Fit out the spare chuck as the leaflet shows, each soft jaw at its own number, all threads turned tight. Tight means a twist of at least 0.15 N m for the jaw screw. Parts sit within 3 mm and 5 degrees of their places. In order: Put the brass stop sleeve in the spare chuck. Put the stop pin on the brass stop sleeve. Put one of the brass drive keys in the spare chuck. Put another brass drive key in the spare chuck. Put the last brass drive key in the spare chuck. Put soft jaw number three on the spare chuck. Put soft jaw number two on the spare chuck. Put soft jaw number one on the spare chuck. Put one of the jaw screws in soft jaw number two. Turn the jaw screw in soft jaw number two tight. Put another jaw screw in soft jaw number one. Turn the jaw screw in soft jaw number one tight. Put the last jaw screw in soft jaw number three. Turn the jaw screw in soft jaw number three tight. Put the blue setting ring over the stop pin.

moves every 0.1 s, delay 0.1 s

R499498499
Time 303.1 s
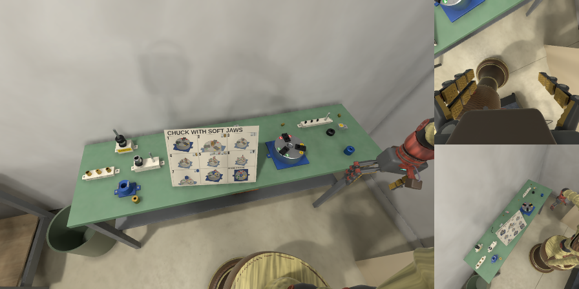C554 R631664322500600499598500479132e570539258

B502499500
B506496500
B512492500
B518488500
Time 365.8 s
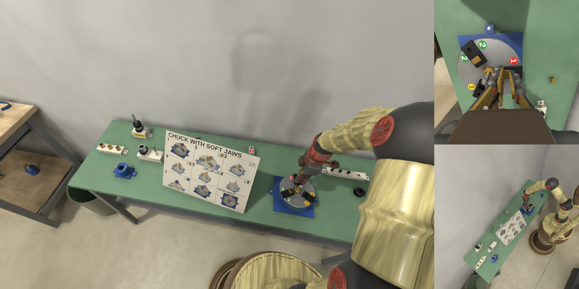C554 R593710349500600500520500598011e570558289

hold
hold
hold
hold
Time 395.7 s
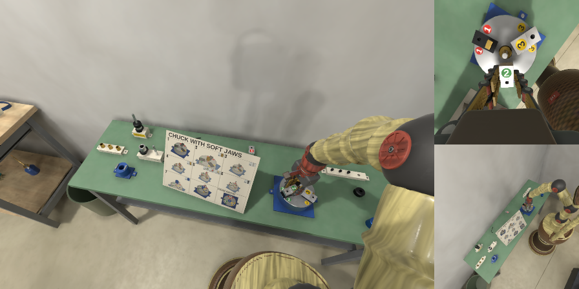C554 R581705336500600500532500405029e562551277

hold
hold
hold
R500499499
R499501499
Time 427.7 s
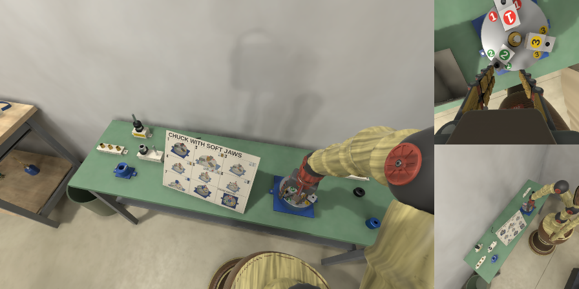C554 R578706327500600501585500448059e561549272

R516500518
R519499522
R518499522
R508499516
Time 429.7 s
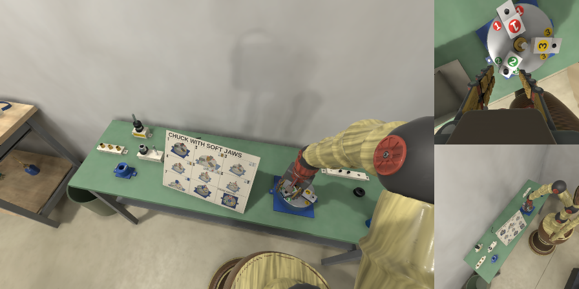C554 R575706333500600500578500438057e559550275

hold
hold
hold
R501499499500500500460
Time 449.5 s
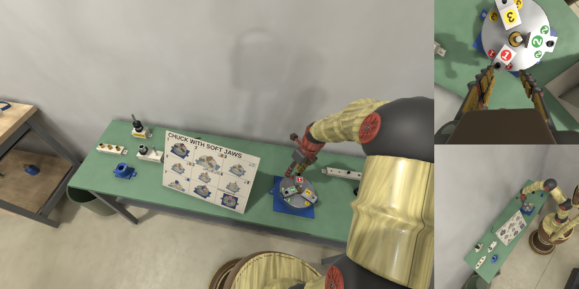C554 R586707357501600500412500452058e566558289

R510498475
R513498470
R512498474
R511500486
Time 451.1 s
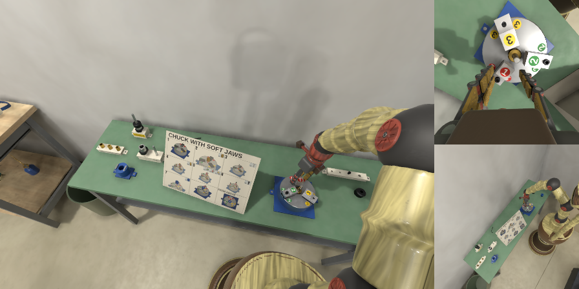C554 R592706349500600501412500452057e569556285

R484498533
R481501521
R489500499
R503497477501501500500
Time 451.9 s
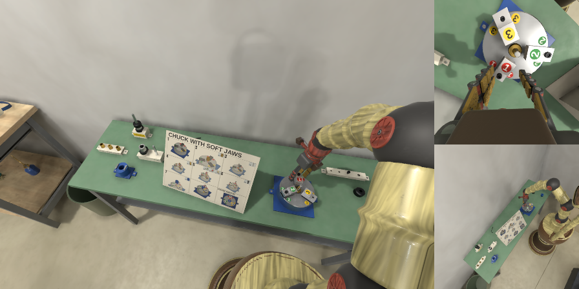C554 R593706356500600501408500461057e569558290

hold
hold
hold
hold
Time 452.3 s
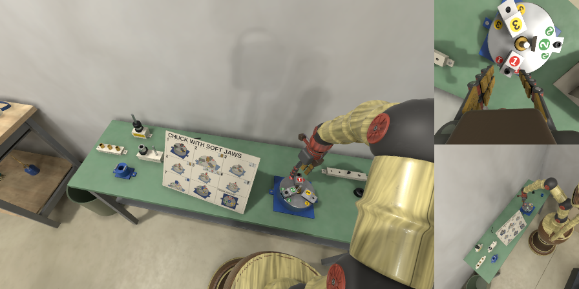C554 R594706356500600500407500463057e570558290

R501499499
hold
R502500501
hold
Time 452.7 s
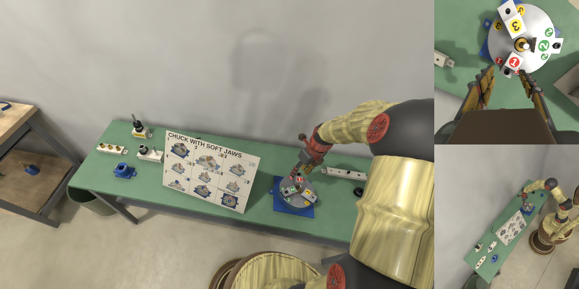C554 R594707357500600500407500463057e570559291

hold
hold
R500498498500500500460
R500499499500500500460
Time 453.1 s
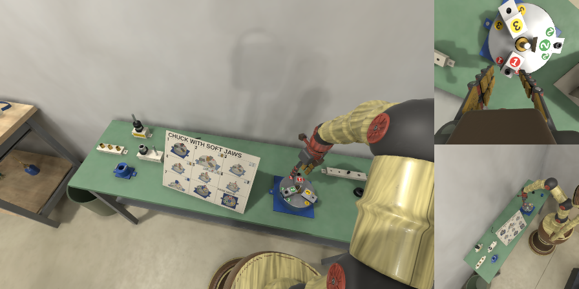C554 R594707357500600500407500463057e570559291

R500499499500500500460
hold
R500498499500500500460
R500498499500500500460
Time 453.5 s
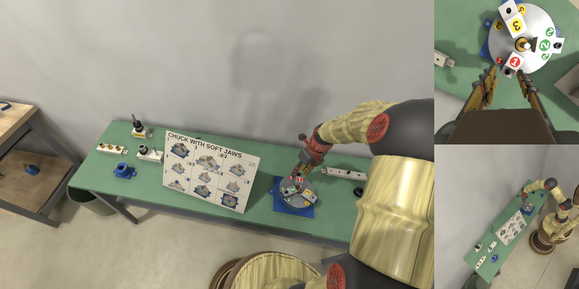C554 R594707356500600499407500463040e570559291

R502498500501500500460
hold
hold
hold
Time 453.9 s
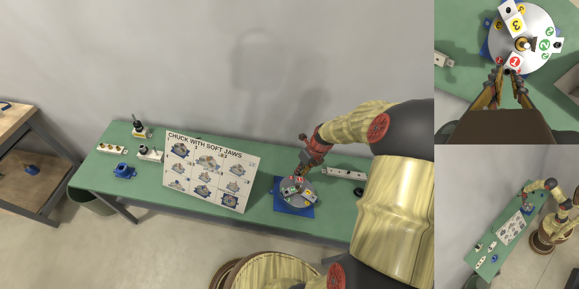C554 R594707357500600500407500463017e570559291

hold
hold
hold
hold
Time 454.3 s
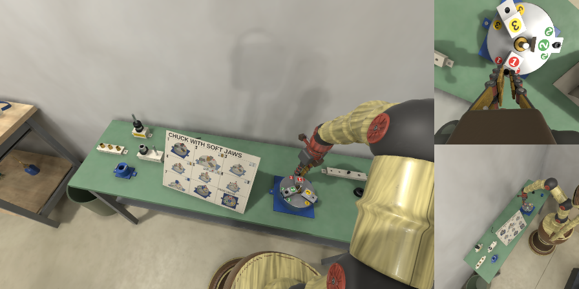C554 R594707357500600500407500463012e570559291

R502498499500502500500
R501497499500508500500
R501497498500514500500
R501497498500516500500
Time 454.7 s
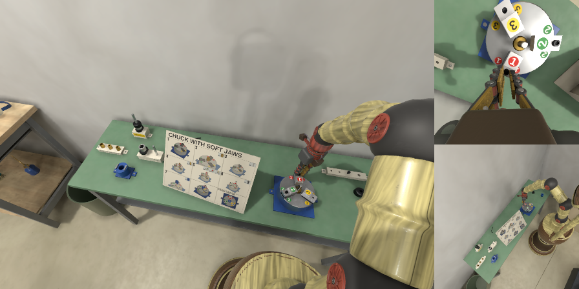C554 R594707357499600500404500472011e570559290

R501497498500516500500
R502497498500516500500
R501498498500514500500
R500498499500499500500
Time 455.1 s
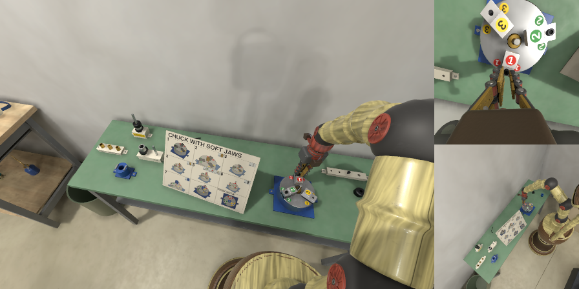C554 R594707356499600500400499492011e570558290

hold
hold
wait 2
R500499498500500500515
hold
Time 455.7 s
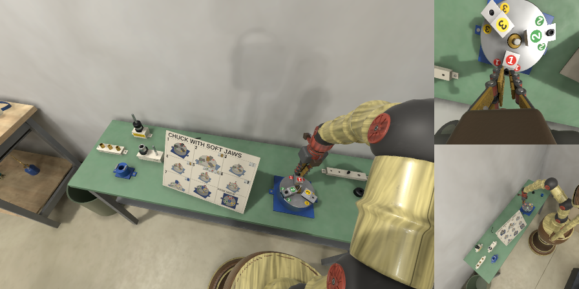C554 R594706357500600500401500487011e570559290

hold
hold
hold
hold
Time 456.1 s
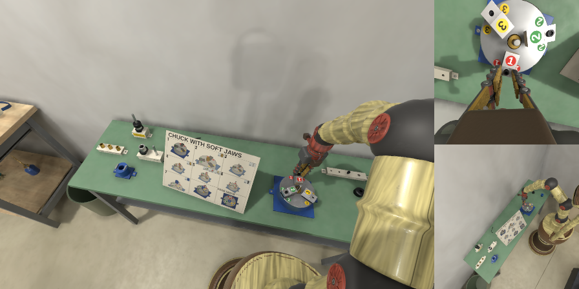C554 R594707356500600500401500487026e570559290

hold
R502491499
R506483500
R521479502500499500500
R538483503500498500500
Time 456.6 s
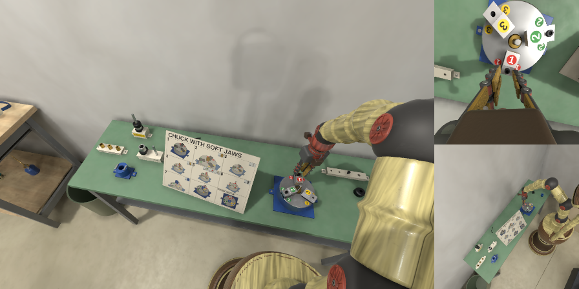C554 R596703357500600500401500487026e571557288

R555489505500497500500
R564494506500496500500
R568497507500495500500
R568498507500494499500
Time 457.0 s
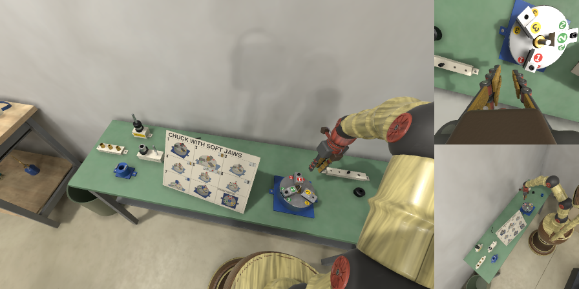C554 R617699359499600500402499482026e582561291

R567499506500494499500
R566500506500495499500
R565505506501495499500
R563511506501495498500
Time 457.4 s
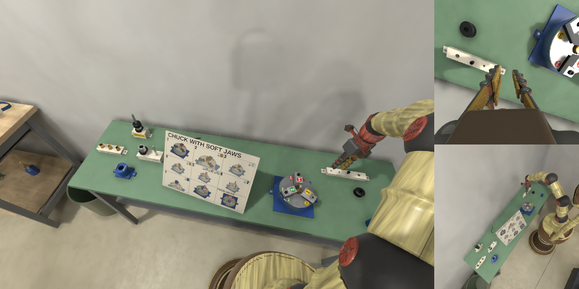C554 R644700362498600500403498475026e596569295

R555522505500495498500
R544531505500496498500
R526534503
R511529501501499499500
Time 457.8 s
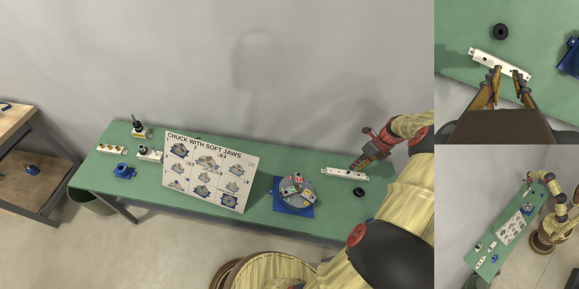C554 R664710365499600499405499469026e607583300

R501516500
hold
R498498500
hold
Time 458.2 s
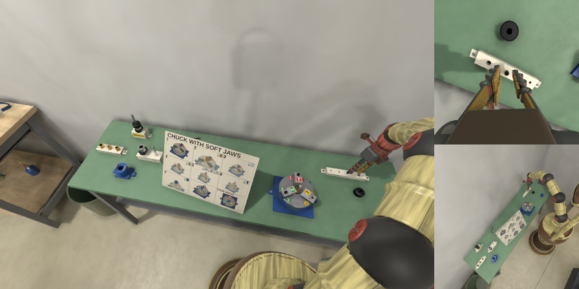C554 R666716365499600500405499468026e608585300

hold
R499499499
hold
R497497499
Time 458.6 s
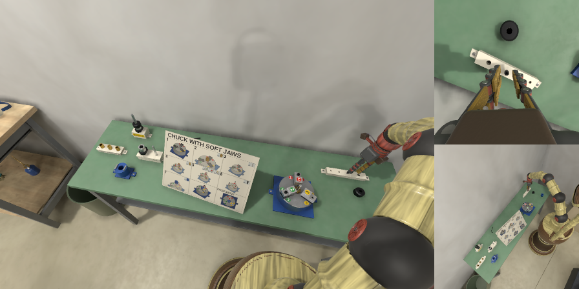C554 R666717365499600500405499468026e608586300

R496497499
hold
hold
hold
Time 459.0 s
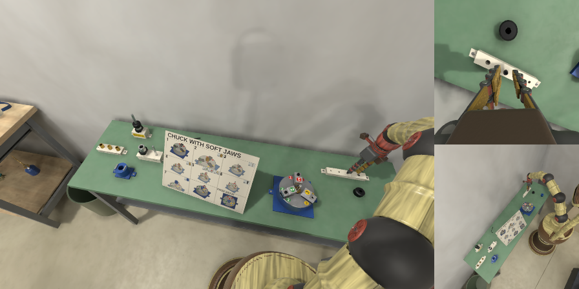C554 R665716365499600500405500468026e608585300

R500507499
R500515500
R499520500
R499515501500500499500
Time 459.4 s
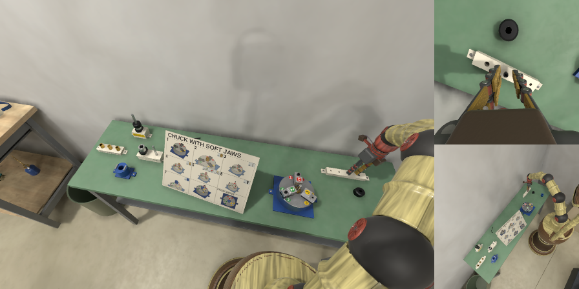C554 R666722365499600500405499469026e610589302

R499508499
R499501499
hold
hold
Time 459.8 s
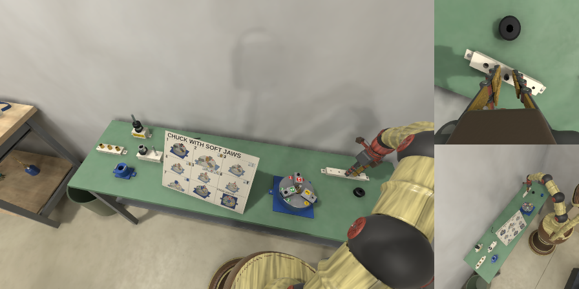C554 R666724365500600500405500468026e610590302

hold
R499498499500500500474
hold
hold
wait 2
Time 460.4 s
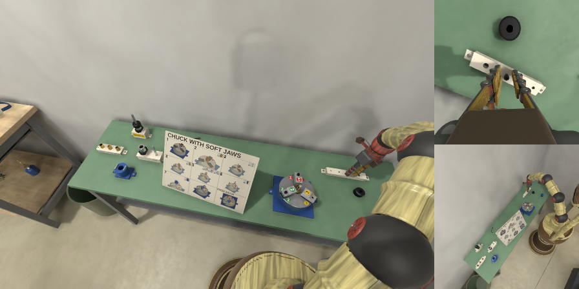C554 R666724365500600500405500468017e610590302

hold
hold
hold
R499496499
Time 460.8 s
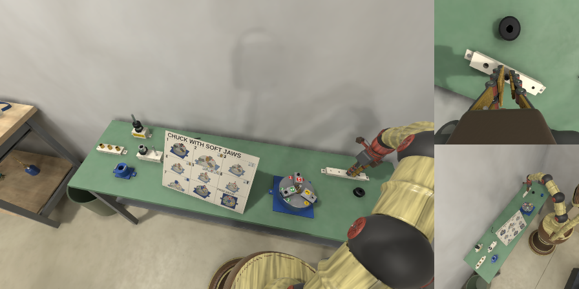C554 R666724365500600500405500469011e610590302

R498491499
R499486499
R498484499
R497479498500499500500
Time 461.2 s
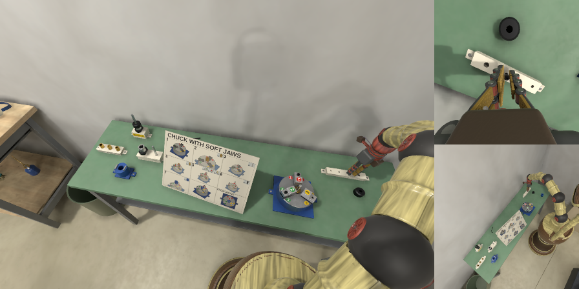C554 R666721365500600500405500468011e609587301

R496471498
R490460494500498500500
R478454486500497500500
R466455478500496500500
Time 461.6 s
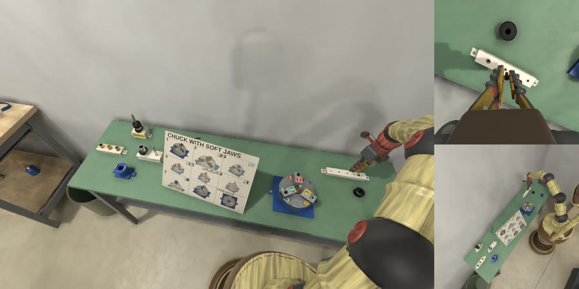C554 R663709363500600500406500466011e603577296

R455463472499496501500
R448476467499496501500
R446486466499495501500
R444494465499495501500
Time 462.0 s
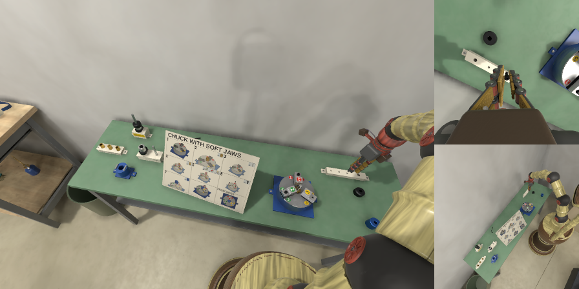C554 R646696353501600501408501461011e591561286

R444498465499495501500
R443500464499495501500
R443500463499495501500
R445501465499496501500
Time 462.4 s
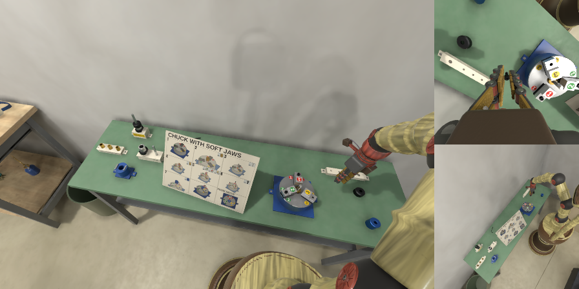C554 R625696339501600500411501455011e578552276

R449502468500497501500
R458506473
R472509482500499501500
R485509490499499501500
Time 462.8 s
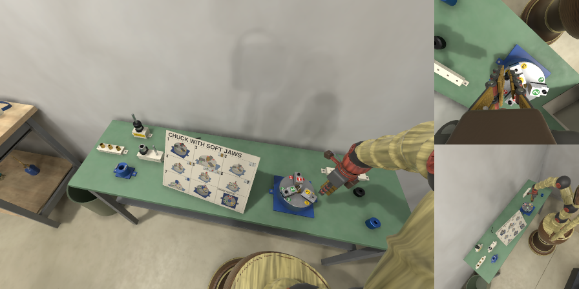C554 R607697328501600501413501452011e570548269

R495505496
hold
hold
hold
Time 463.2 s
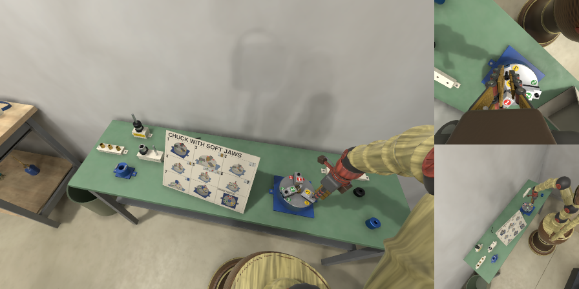C554 R604700326500600500413500451011e570549269

R499498499
hold
hold
R500499500
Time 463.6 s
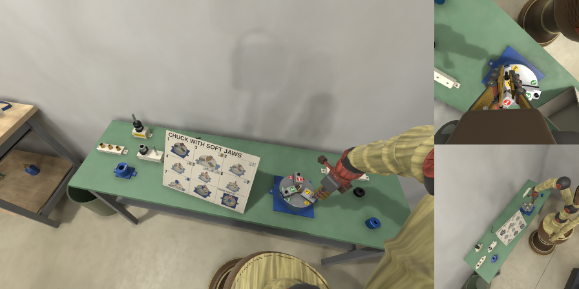C554 R604700326500600500413500451011e570549270

hold
hold
R500498499
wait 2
R500501499
R499503499
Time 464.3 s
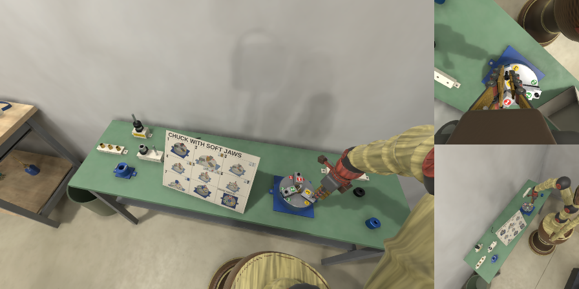C554 R604700326500600500413500451011e570549270

R499503499
R500501500
R500501499
R500501499
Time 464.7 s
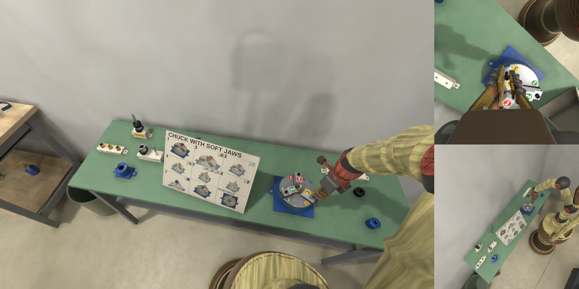C554 R604701327500600500413500451011e571550271

R499502499
R500503499
R500504498
R500504499
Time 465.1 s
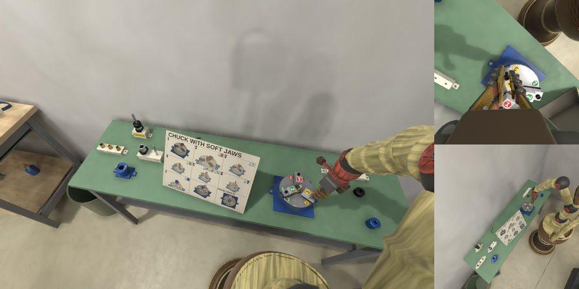C554 R604703327500600500413500451011e571550272

R500504499
R500504499
R500504499
R500504499
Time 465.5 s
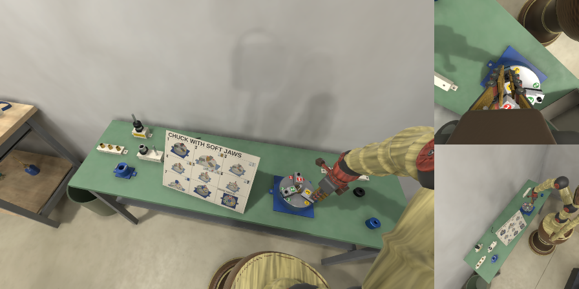C554 R604705326500600500413500451011e572551273

hold
R500499499
hold
hold
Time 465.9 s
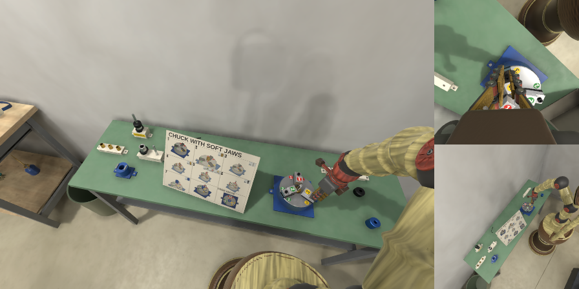C554 R605705327500600500413500451011e572551273

hold
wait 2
R499499499500500500540
R499499499500500500540
R499499499500500500540
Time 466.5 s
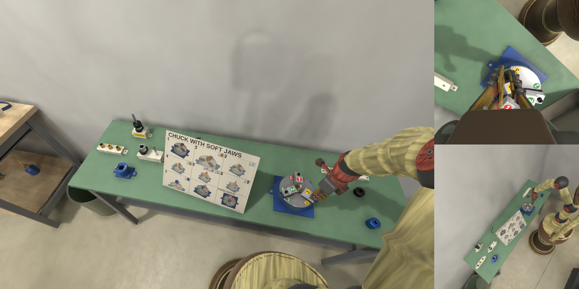C554 R604705327500600500413500451011e572551273

R499499499500500500540
R500498500500500500540
R500498499
hold
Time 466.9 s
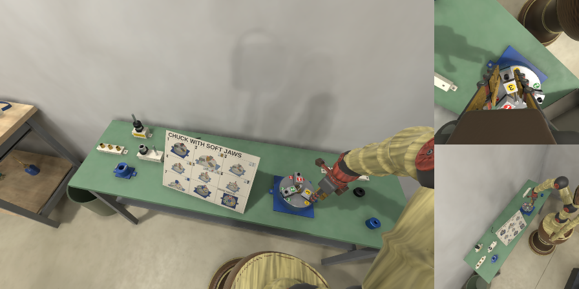C554 R604705327500600500413500451043e572551273

hold
hold
hold
R499499500500501500500
R494501502500508500500
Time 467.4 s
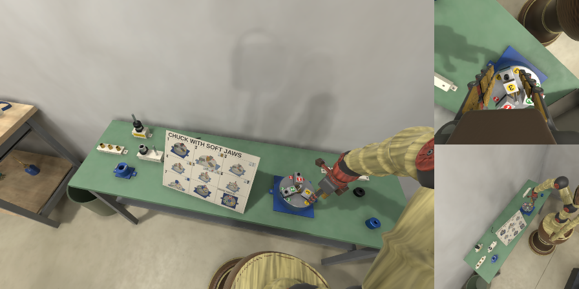C554 R604705326500600500413500451057e572551273

R488503506500516500500
R484502512501520500500
R484500516501520500500
R486498511500517500500
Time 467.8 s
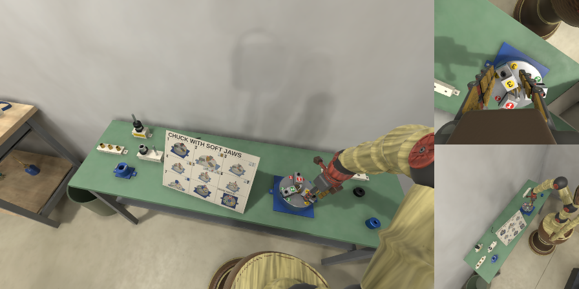C554 R600706330500600500405500470057e570552276

R488499502500513500500
R494498489
R500498478
R501499469500501501500
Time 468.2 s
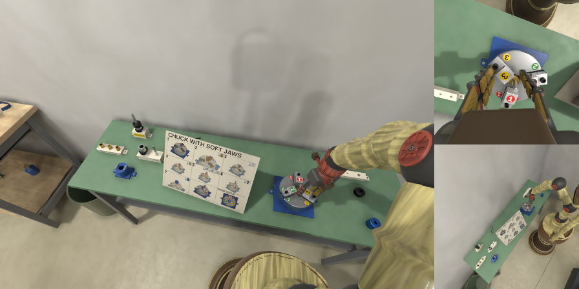C554 R597706330501600500401501485059e568551273

R501499469
R504499479
R507499494
R503499519
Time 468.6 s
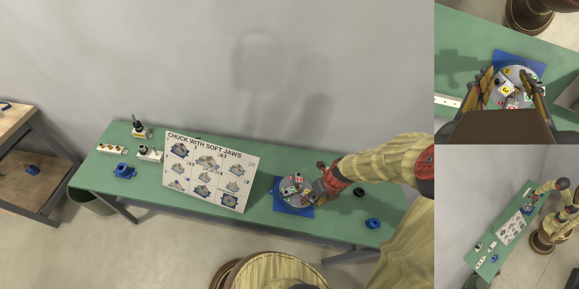C554 R598706322500600501401500486057e569550270

R497499537
R490499531
R488499510
R493498487
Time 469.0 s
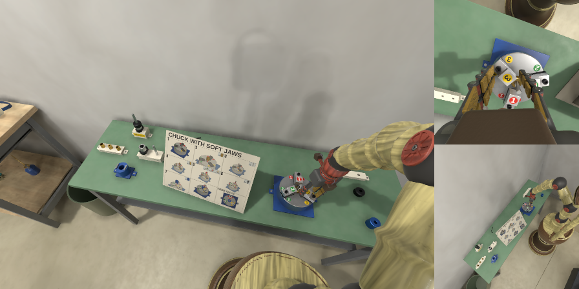C554 R597707332500600499401500485057e569552276

R499497475
R501498468
R501499470
R504498479
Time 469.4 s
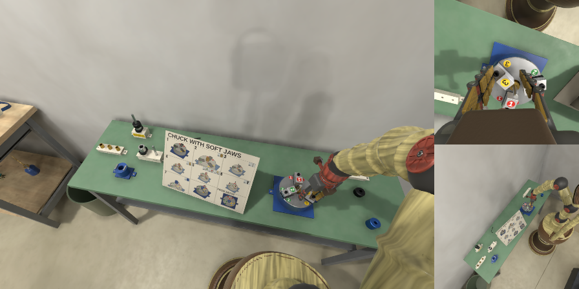C554 R597707325500600502401501485059e568550270

R507498493
R503498518
R497499537
R490499532
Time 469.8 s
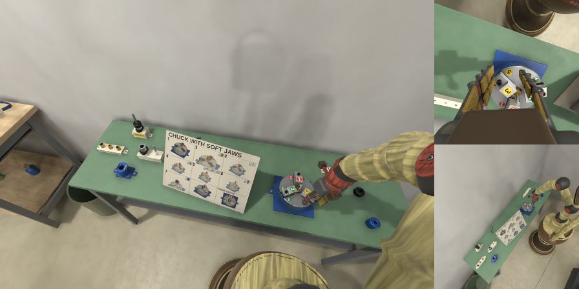C554 R599706328500600501401500485057e570552276

R489499511
R493497487
R499497475
R501497467
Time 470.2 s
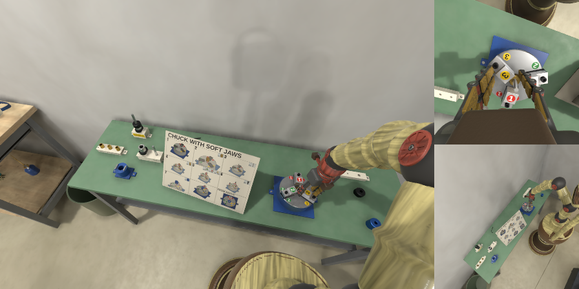C554 R596707330501600500401501485059e568551273

R501498469
R504498479
R507499494
R503499519
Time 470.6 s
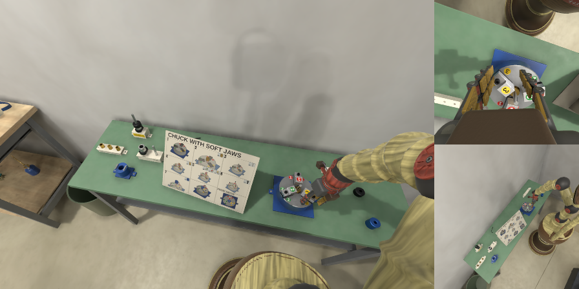C554 R598706322500600501401500485057e569550271

R497499537
R490499531
R488499510
R493497487
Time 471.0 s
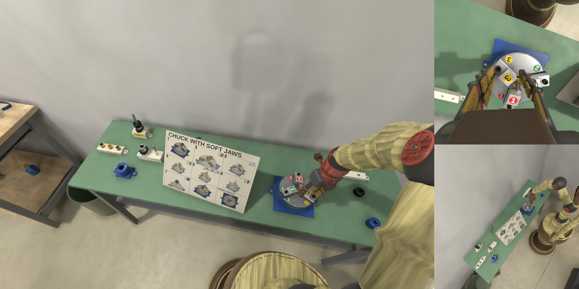C554 R597707332500600499401500485057e569552276

R499497475
R501498468
R501499470
R504499479
